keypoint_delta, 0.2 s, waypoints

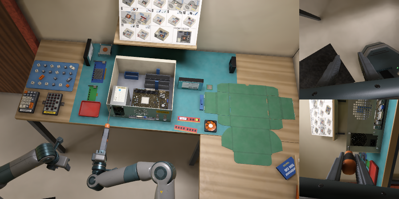R -241 1392 515, 12 2 99, -10 100 0, 29. L -461 1440 345, 0 100 0, 97 0 -23, 50. Base. Camera 2401, -1 89 45, 100 1 0

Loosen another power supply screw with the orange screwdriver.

R500499501516516498484487501 L500500500 B500500500
